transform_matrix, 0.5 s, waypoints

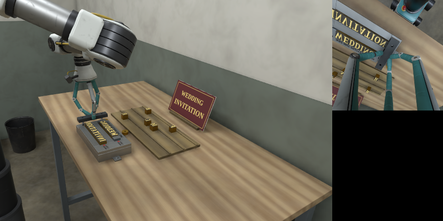R 380 -17 68, 6 -6 -100, 0 100 -6, 18, tips 0 -22 200, 6 10 196, -6 11 197. Base. Camera 78 -1002 529, 51 76 -40, 84 -54 3
matrix: -0.998 0.004 0.063 0.380 0.000 0.998 -0.061 -0.017 -0.063 -0.061 -0.996 0.068; gripper: 0.018; thumb: 0.000 -0.022 0.200; index: 0.006 0.010 0.196; middle: -0.006 0.011 0.197
base: 0.000 0.000 0.000

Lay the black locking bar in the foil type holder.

matrix: -0.998 0.013 0.057 0.380 0.009 0.998 -0.067 -0.017 -0.057 -0.066 -0.996 0.068; gripper: 0.003; thumb: 0.000 -0.001 0.193; index: -0.002 0.000 0.192; middle: 0.003 -0.001 0.192
base: 0.000 0.001 0.000
